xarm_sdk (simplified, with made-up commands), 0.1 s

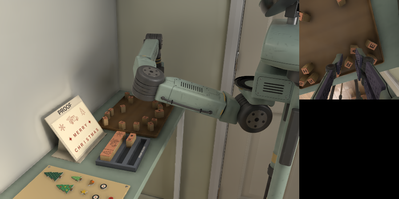R 676 -204 87, -1 0 -100, -26 -97 0, 28. Base. Camera 170 936 633, 38 -82 -42, -91 -42 0
arm.set_servo_cartesian([675.9, -203.6, 87.0, 180.0, 0.5, -14.9])
arm.set_gripper_position(199)
base.move(0.0, 0.0, 0.0)

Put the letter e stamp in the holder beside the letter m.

arm.set_servo_cartesian([683.6, -250.8, 85.2, 180.0, -0.2, -30.7])
